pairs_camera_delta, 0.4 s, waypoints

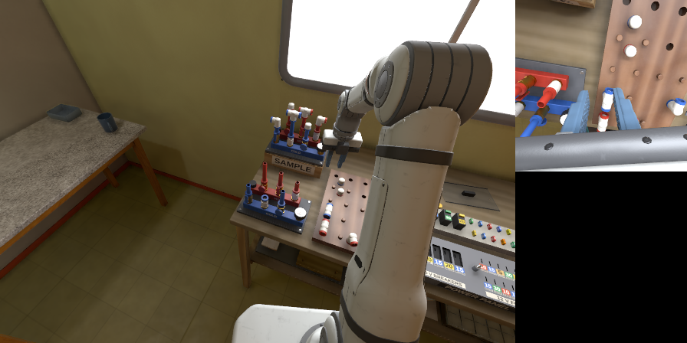R 260 -28 805, -1 70 71, 99 10 -9, 29. Base. Camera 743, 0 -70 -72

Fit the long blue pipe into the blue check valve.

position x=+150 y=+29 z=+8 rotation rx=+0.0 ry=+0.2 rz=-0.1 | base forward=+0 left=+0 turn_left=+0.0
